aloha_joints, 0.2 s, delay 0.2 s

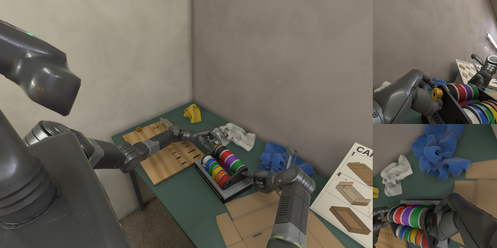R joints 49 7 -34 54 65 -73 67, 563 24 97, -33 88 -35, 61 -9 -79, 16, tips 14 24 124, 15 65 125, 7 44 63, -10 42 57, -22 42 51. L joints 33 20 -1 44 113 -66 -57, 585 219 99, 15 -89 -42, -82 12 -55, 15, tips 15 -25 124, 15 -67 126, 6 -44 64, -10 -42 57, -22 -41 51. Torso joints 379. Base. Camera 71 -235 741, 48 64 -60, 79 -61 -3
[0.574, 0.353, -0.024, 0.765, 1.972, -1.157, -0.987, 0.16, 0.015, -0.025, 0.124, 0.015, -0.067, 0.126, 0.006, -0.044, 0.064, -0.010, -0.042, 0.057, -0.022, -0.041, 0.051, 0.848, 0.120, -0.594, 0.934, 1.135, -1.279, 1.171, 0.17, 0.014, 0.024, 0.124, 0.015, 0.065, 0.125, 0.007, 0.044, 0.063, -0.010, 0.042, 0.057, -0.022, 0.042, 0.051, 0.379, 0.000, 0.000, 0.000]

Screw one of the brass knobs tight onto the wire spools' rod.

[0.615, 0.308, 0.062, 0.608, 2.049, -1.285, -1.284, 0.00, 0.017, -0.042, 0.120, 0.018, -0.050, 0.121, 0.006, -0.045, 0.063, -0.011, -0.042, 0.056, -0.021, -0.041, 0.051, 0.973, 0.040, -0.567, 0.624, 1.215, -1.400, 1.138, 0.01, 0.017, 0.043, 0.119, 0.017, 0.052, 0.121, 0.007, 0.044, 0.063, -0.010, 0.043, 0.056, -0.021, 0.041, 0.052, 0.379, 0.000, 0.000, 0.001]
